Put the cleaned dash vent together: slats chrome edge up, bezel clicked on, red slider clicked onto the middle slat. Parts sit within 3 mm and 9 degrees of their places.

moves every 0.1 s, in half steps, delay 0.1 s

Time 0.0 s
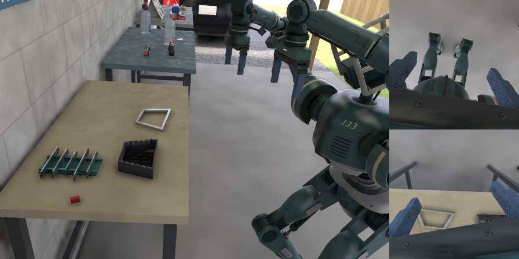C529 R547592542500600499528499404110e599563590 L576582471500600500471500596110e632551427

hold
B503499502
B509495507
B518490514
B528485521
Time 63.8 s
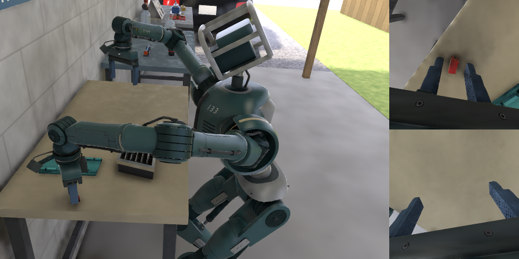C529 R441619561500600500413500549104e487587616 L430659428500600500455500589034e499592401

hold
hold
L500500500500500500466
hold
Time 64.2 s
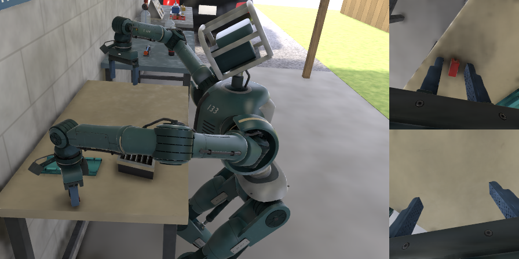C529 R441619561500600500413500549104e487587616 L430660428499600500455500589034e499592401

hold
hold
hold
hold
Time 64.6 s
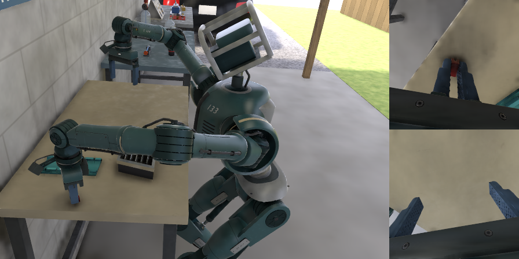C529 R441619561500600500413500549104e487587616 L430660428499600500455500589011e499592401

L500496500
L500476500
L500450500500498500500
L500430504500488500500e510466513
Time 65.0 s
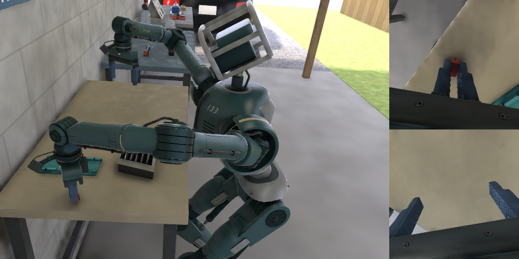C529 R441619561500600500413500549104e487587616 L430655428499600500454500589011e500590401

L506426513497478501500
L520442531497470503500
L534464550497466503500
L543482560497464501500
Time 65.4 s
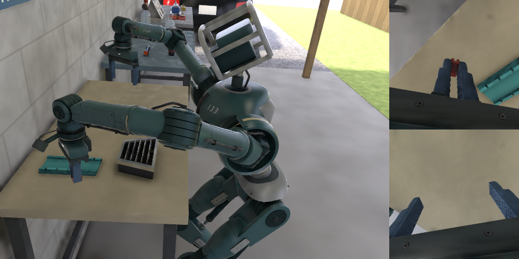C529 R441619561500600500413500549104e487587616 L434642434498600498437500577011e503581404

L544492564499464502500
L544496564499464502500
L546498563497462501500e512466524
L546498563497462501500e509464531
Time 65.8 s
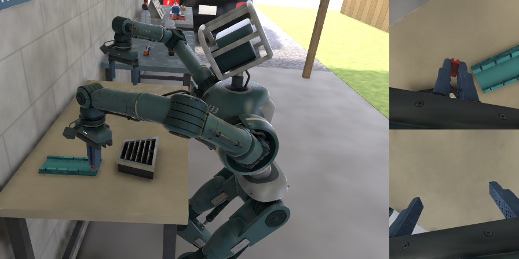C529 R441619561500600500413500549104e487587616 L444641448497600495418500557011e506575408

L546498565497464501500e509466533
L544500564497464501500
L544500564497464501500
L546500565497464501500
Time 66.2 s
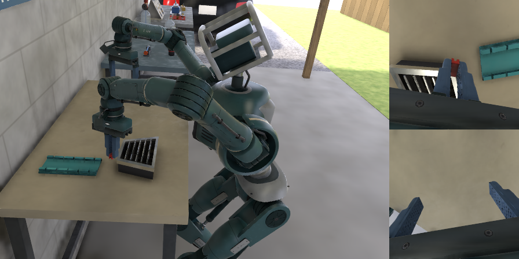C529 R441619561500600500413500549104e487587616 L453641462498600492406500533011e507568416

L546500563497464501500
L541500559497466501500e506470550
L539500554497468501500
L535504548498474499500
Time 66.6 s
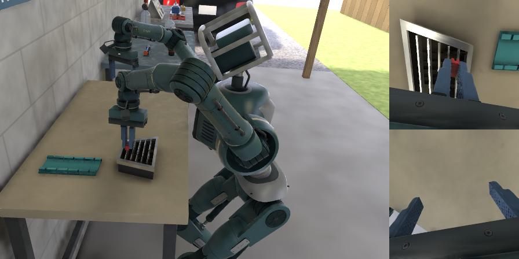C529 R441619561500600500413500549104e487587616 L463641475499599489400500508011e508561426

L530506539498480499500
L520512527500488500500
L509518514
L502514505
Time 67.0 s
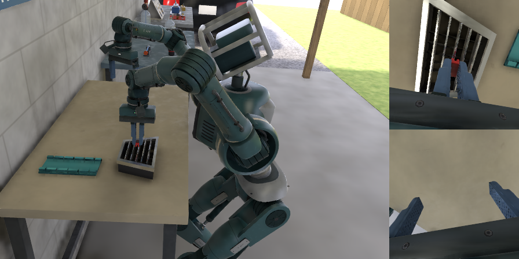C529 R441619561500600500413500549104e487587616 L467643481500599488400500498011e508560432

hold
L500500500
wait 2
L500504500498498499500
L499510502
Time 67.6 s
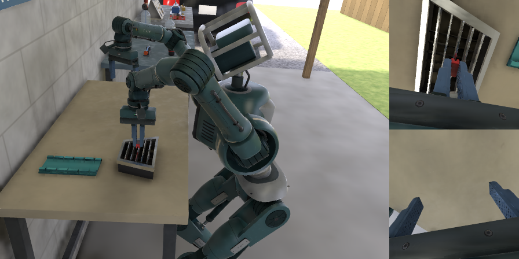C529 R441619561500600500413500549104e487587616 L467644481500599488400500498011e507560432

L499512502
L499510502
L500506500
L499504502
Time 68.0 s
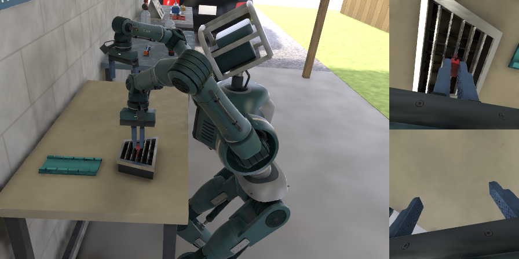C529 R441619561500600500413500549104e487587616 L467646482500599488400500497011e506561433

L499502502502500501500
L501502503506500502500
L502504501510500502500
L501504498514500501500
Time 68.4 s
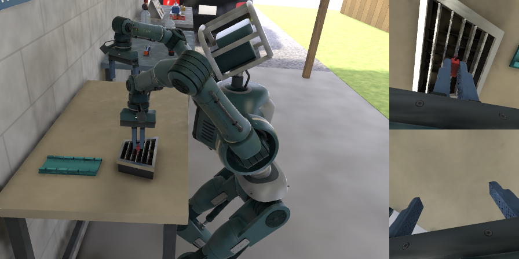C529 R441619561500600500413500549104e487587616 L467647482500600490400499497011e506561432

L499504497515500499500
L499504497
hold
hold
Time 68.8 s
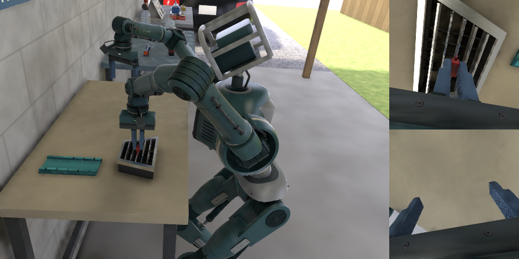C529 R441619561500600500413500549104e487587616 L467647482500600499400500497011e507563426

L500496500
L500490500
L500488500494500500500e507490516
L500492500489500500500
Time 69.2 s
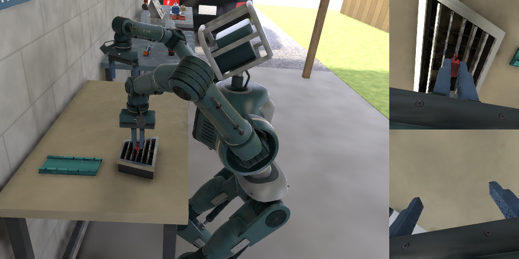C529 R441619561500600500413500549104e487587616 L467646482500600497400500497011e507562427

L500496500487500499500
L500496500489500500500
L500496500492500499500
L500498500494500500500
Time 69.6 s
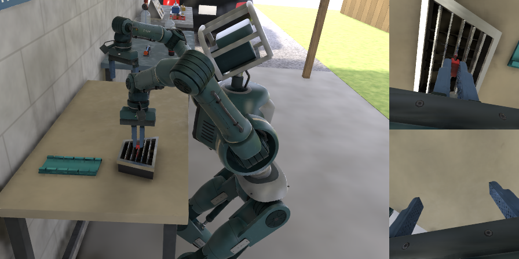C529 R441619561500600500413500549104e487587616 L467645482500599489400500497011e507560432

hold
hold
hold
L500504500
L500506500
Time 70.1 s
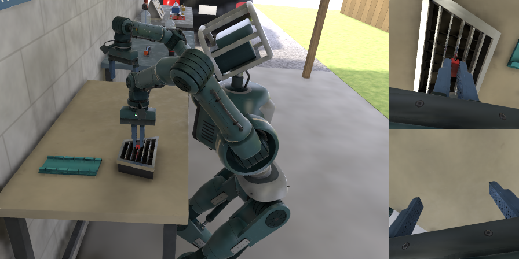C529 R441619561500600500413500549104e487587616 L467645482500599487400500497011e507560433

L500508500
L500508500
L499506502
L499502502502500501500
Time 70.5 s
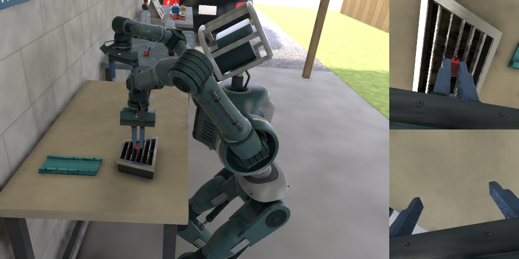C529 R441619561500600500413500549104e487587616 L467647482500599488400500497011e506561433

L499502502506500502500
L500504500510500502500
L501504498513500501500
L501506498515500499500
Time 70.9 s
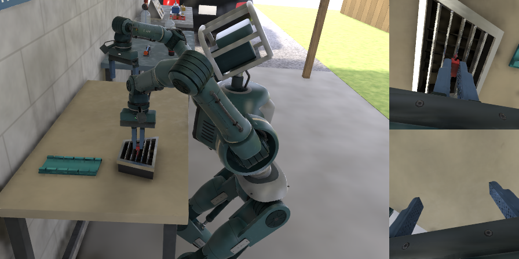C529 R441619561500600500413500549104e487587616 L467647482499600493400499497011e507562429

hold
L500500500498500499500
L500500500492500499500
L500500500496500500500
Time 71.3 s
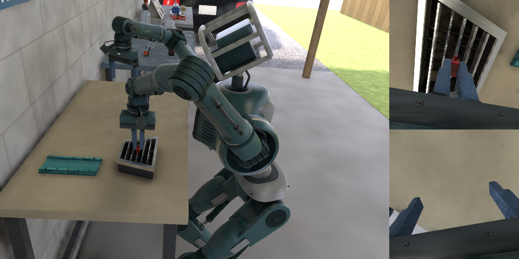C529 R441619561500600500413500549104e487587616 L467647482499600498400499497011e507562427

hold
hold
hold
L498494499498500499500
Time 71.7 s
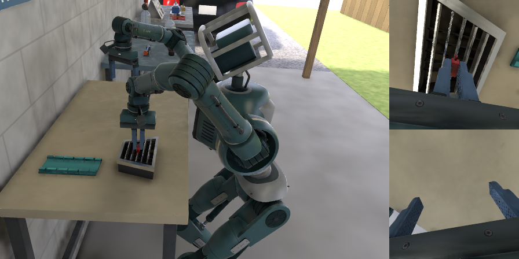C529 R441619561500600500413500549104e487587616 L467647482499600496400499497011e507562428

L498488499496500500500
L500488500494500500500
L502492501489500500500
L500496500489500500500
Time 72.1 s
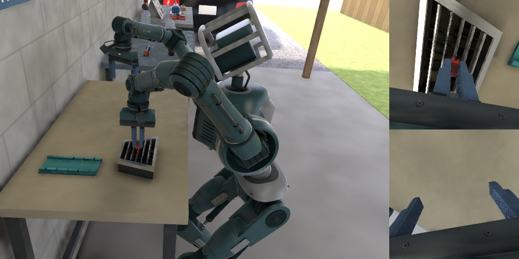C529 R441619561500600500413500549104e487587616 L467645482500600492400499497011e507561431

L500498500494500500500
L500498500496500499500
hold
L500500500
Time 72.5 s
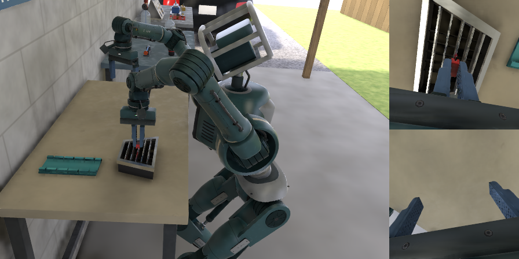C529 R441619561500600500413500549104e487587616 L467645482500599487400500497011e507560433

hold
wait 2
L500502500
L500506500502500501500
L500510500
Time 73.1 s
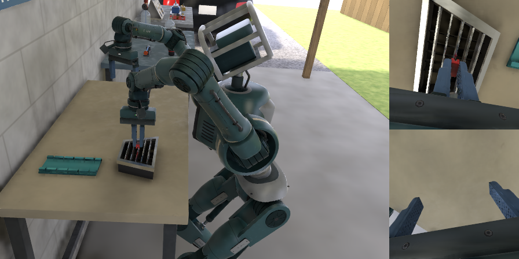C529 R441619561500600500413500549104e487587616 L467645482500599487400500497011e507561433

L500508500
L500506500
L499504502
L499502502502500501500
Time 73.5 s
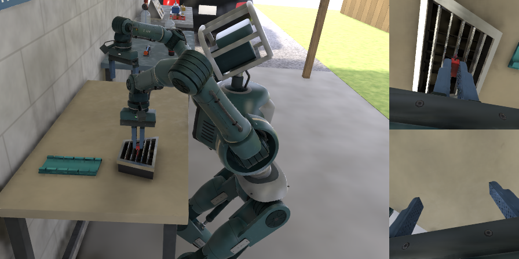C529 R441619561500600500413500549104e487587616 L467647482500599488400499497011e506561433

L499502502506500500500
L500504500513500501500
L501506498516500502500
L501504498513500501500
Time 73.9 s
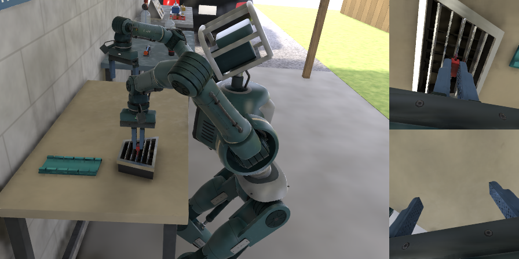C529 R441619561500600500413500549104e487587616 L467647482499600494400499497011e507562428

hold
hold
hold
L500496500
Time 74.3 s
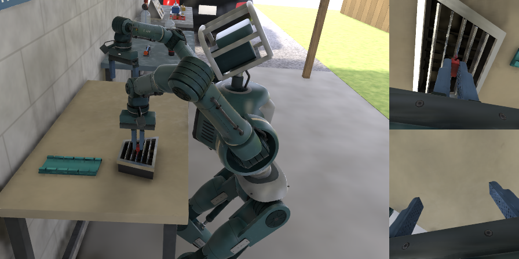C529 R441619561500600500413500549104e487587616 L467647482499600498400499497011e507563426

L500490500
L500488500494500500500
L500492500489500500500
L500496500487500499500
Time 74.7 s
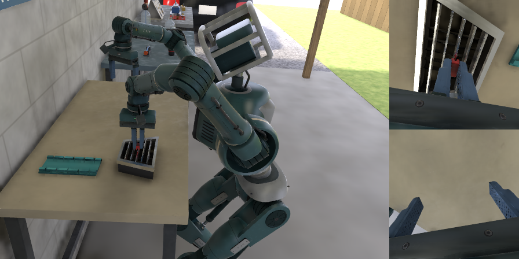C529 R441619561500600500413500549104e487587616 L467646482499600495400499497011e507562428

L500496500489500500500
L500496500492500499500
L500498500494500500500
L500500500
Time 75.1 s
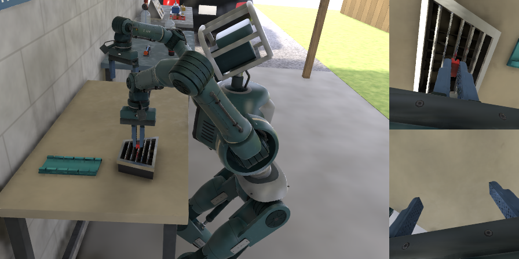C529 R441619561500600500413500549104e487587616 L467645482500599488400499497011e507561432

hold
hold
L500502500
L500506500e502498505
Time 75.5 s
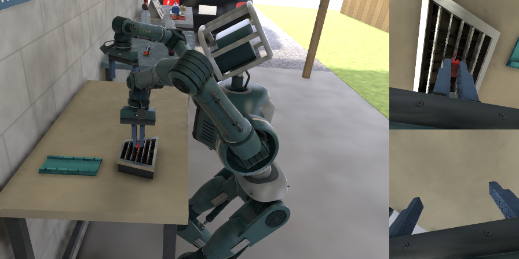C529 R441619561500600500413500549104e487587616 L467645482499599487400499497011e507561432

L501508498
L500508500
L500506500
L499504502
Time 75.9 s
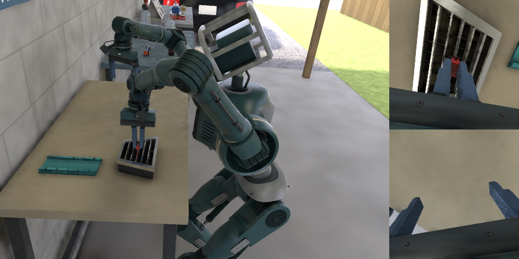C529 R441619561500600500413500549104e487587616 L467647482499599487400499497011e507561433

L501502503502500501500
L501504503508500501500
L500504500513500501500
L499506497515500499500
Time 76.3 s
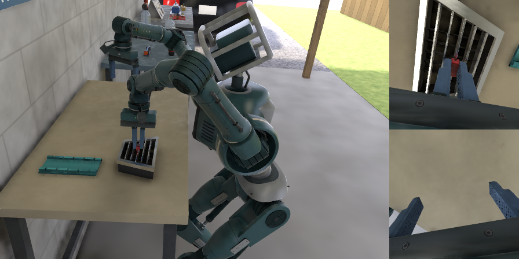C529 R441619561500600500413500549104e487587616 L467647482499600491400499497011e507561432

L501506498513500501500
L500500500498500499500
L500500500490500498500
hold
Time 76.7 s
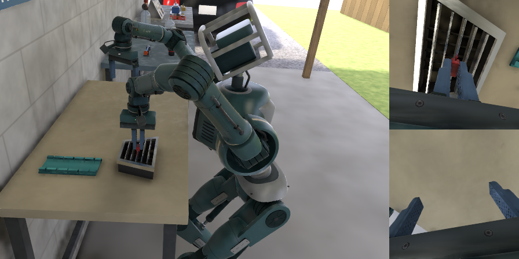C529 R441619561500600500413500549104e487587616 L467647482499600494400499497011e507562429

hold
hold
hold
L500494500498500499500
L500488500
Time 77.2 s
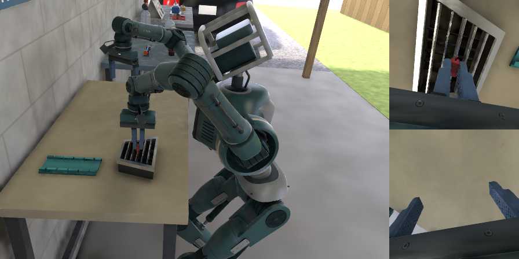C529 R441619561500600500413500549104e487587616 L467647482499600494400499497011e507562429

L500488500496500500500
L501494498493500502500
L501496498494500500500
L499498497496500500500
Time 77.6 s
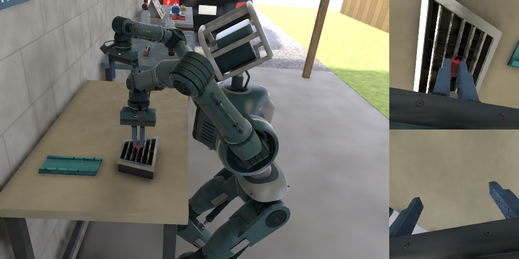C529 R441619561500600500413500549104e487587616 L467645482499599490400499497011e507561431

hold
L500500500498500499500
hold
hold
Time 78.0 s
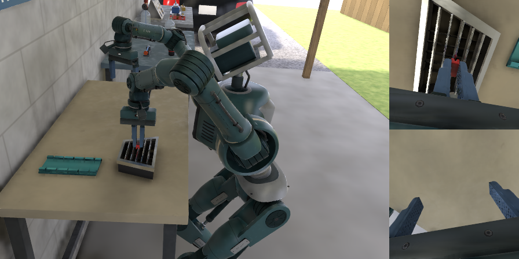C529 R441619561500600500413500549104e487587616 L467645481499599488400499497011e507561432

hold
L500504500
L500510500500502500500
L499512497
L499510497
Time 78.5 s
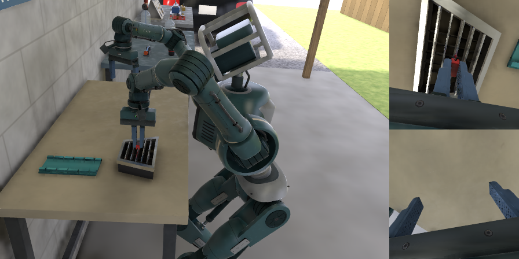C529 R441619561500600500413500549104e487587616 L467646481499599488400499498011e506561432

L500506500
L501504503
L500502504502500501500
L499502502506500500500
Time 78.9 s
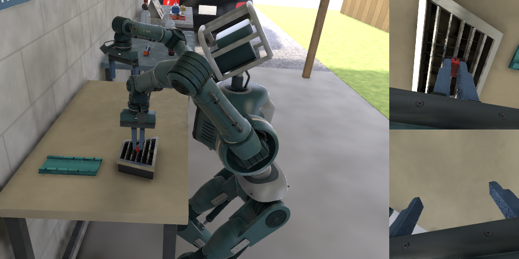C529 R441619561500600500413500549104e487587616 L467648482499599488400499498011e506562432

L500504500511500500500
L501506498515500499500
L501504498514500501500
hold
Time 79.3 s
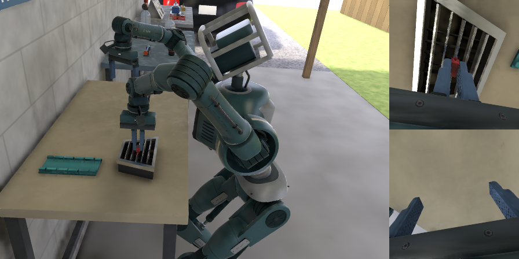C529 R441619561500600500413500549104e487587616 L467648482499600497400499498011e506563426

hold
hold
L500502500
L500508500
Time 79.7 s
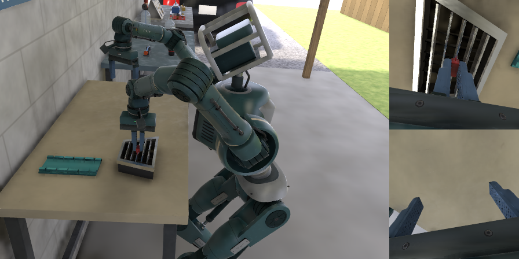C529 R441619561500600500413500549104e487587616 L467649481499600499400499498011e506563425

L500514500
L500518500
L500524500
L500526500
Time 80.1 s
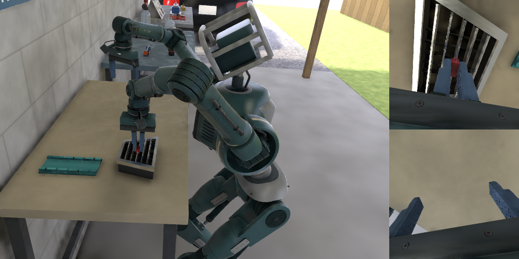C529 R441619561500600500413500549104e487587616 L467649482498600499400498498011e506564425

L500528500
L500530500
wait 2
L500518500
L500504500500500500500
L500498500
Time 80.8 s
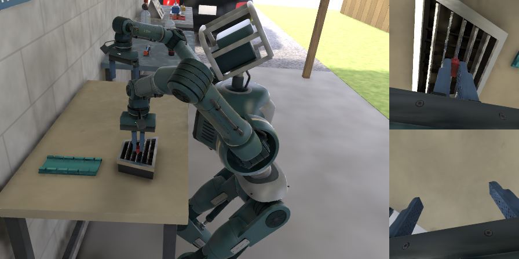C529 R441619561500600500413500549104e487587616 L467649482498600499400498498011e506564425

L500494500
hold
hold
hold
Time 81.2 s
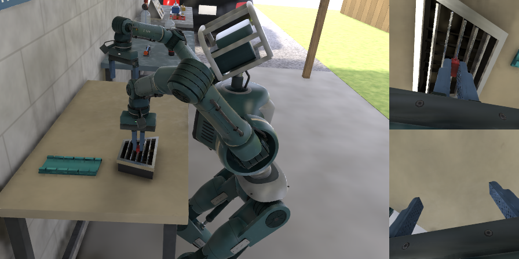C529 R441619561500600500413500549104e487587616 L467648482498600499400498498011e507564425

L500500500
L500502500
hold
L500500500500500500513
hold
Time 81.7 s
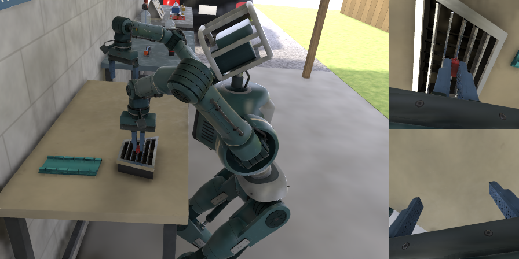C529 R441619561500600500413500549104e487587616 L467649482498600499400498498016e507564425

hold
hold
L500496500
L500476500
